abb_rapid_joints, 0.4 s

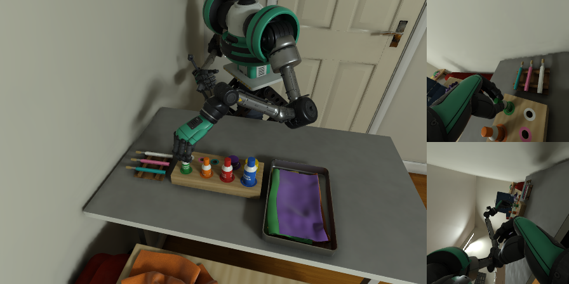R joints -15 39 -36 130 139 -35 -6, 215 54 166, -39 78 48, 85 51 -14, 18, tips 15 30 125, 21 63 125, 4 63 125, -13 63 121, -28 66 110. L joints 5 45 20 115 44 -75 11, 490 425 101, 12 -3 -99, -99 -12 -12, 6, tips 15 -37 125, 21 -56 125, 4 -59 125, -13 -53 121, -28 -54 110. Torso joints 245. Base. Camera 685 1016 630, -35 -71 -61, -90 43 1
T_ROB_R: MoveAbsJ [-14.9,38.5,-36.3,129.8,139.2,-34.6,-6.2], vmax, fine, tool0;
T_ROB_R: g_MoveTo 18.0;
T_ROB_R: Set_thumb [15.0,30.1,124.6];
T_ROB_R: Set_index [20.9,63.4,125.0];
T_ROB_R: Set_middle [4.2,62.8,125.2];
T_ROB_R: Set_ring [-12.6,63.3,121.3];
T_ROB_R: Set_little [-27.6,65.9,109.5];
T_ROB_L: MoveAbsJ [4.5,44.6,20.3,114.7,43.9,-75.4,11.2], vmax, fine, tool0;
T_ROB_L: g_MoveTo 5.8;
T_ROB_L: Set_thumb [14.6,-36.8,124.5];
T_ROB_L: Set_index [21.4,-56.0,125.0];
T_ROB_L: Set_middle [3.8,-59.2,125.3];
T_ROB_L: Set_ring [-12.6,-52.9,121.4];
T_ROB_L: Set_little [-27.9,-54.2,109.6];
Set_torso [244.9];
Set_base [0.0,0.0,0.0];

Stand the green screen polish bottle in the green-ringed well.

T_ROB_R: Set_thumb [15.0,30.2,124.6];
T_ROB_R: Set_index [21.3,63.8,125.1];
T_ROB_R: Set_ring [-12.6,62.7,121.3];
T_ROB_R: Set_little [-28.0,65.1,109.5];
T_ROB_L: MoveAbsJ [3.7,43.9,19.9,114.2,43.2,-73.9,10.7], vmax, fine, tool0;
T_ROB_L: g_MoveTo 0.0;
T_ROB_L: Set_thumb [14.7,-46.2,121.5];
T_ROB_L: Set_index [20.3,-52.3,124.0];
T_ROB_L: Set_middle [4.3,-53.4,122.8];
T_ROB_L: Set_ring [-12.6,-53.6,121.4];
